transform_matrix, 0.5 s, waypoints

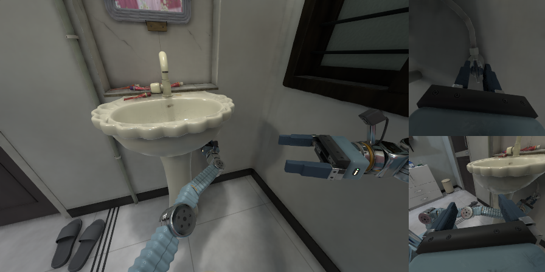R 262 -297 777, 55 83 -11, 83 -55 4, 94. L 773 -251 520, 98 -5 20, 1 -95 -31, 31. Camera 58 -28 980, 83 -24 -51, -28 -96 0
right matrix: 0.026 0.833 0.553 0.262 0.120 -0.552 0.826 -0.297 0.992 0.045 -0.114 0.777; gripper: 0.094
left matrix: -0.203 0.011 0.979 0.773 -0.303 -0.951 -0.052 -0.251 0.931 -0.307 0.196 0.520; gripper: 0.031

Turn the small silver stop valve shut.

right matrix: 0.025 0.833 0.553 0.262 0.120 -0.551 0.826 -0.297 0.992 0.046 -0.114 0.777
left matrix: -0.206 0.009 0.979 0.773 -0.366 -0.928 -0.069 -0.251 0.907 -0.373 0.194 0.520; gripper: 0.000
